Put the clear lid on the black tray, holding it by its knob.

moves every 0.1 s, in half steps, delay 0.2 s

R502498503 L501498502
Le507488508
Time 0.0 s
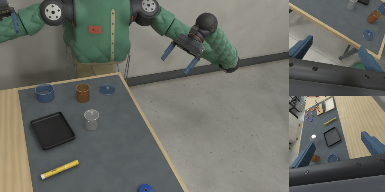C540 R389633473539548422408517465110e285698536 L547659489445565447431500572110e642707585

Le521464525
R499496503 Le527446535
Le524444534
L502496503e525444536
Le520446530
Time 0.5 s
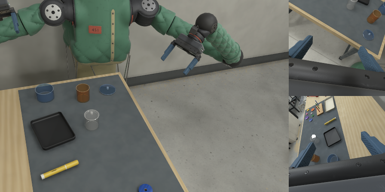C540 R389633473539548422408517465110e285698536 L547659489446565447430500572110e645700589

Le520450530
Le515450526
Le511450524
Le508454518
hold
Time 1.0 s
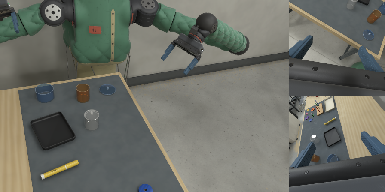C540 R389633473539548422408517465110e285698536 L547659489446565447430500572110e651685598

hold
hold
L487500494500498500500
L469502483500496500500
L446506471498492501500
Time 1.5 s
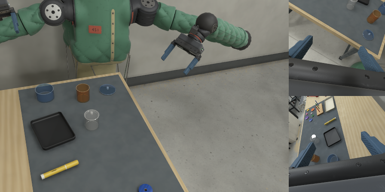C540 R389633473539549422408517465110e286698536 L547659489446565447430500572110e652679602

L431506461498488501500e478510414
L417508456498486501500
L412508452498482501495
L409508451498480501500
L409508451500478500484
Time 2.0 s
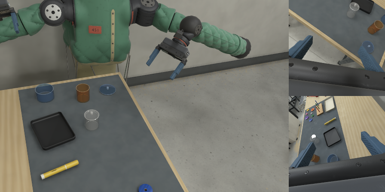C540 R389633472539549422408517465110e285698536 L530661479450565442424500565110e647681583

L410508453500478500500
L411510454497478499489
L413512453497480499500e429500393
L412512452498480501489e424500396
L411514450498480501500e419502399
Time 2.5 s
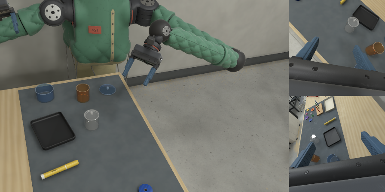C540 R389633472539549422408517465110e285698536 L506664466463564433413500549083e632682553

L415518452498480501489
L416522451498482501500
L424526452498484501489
L437530455498490501500
L450530462498494501500
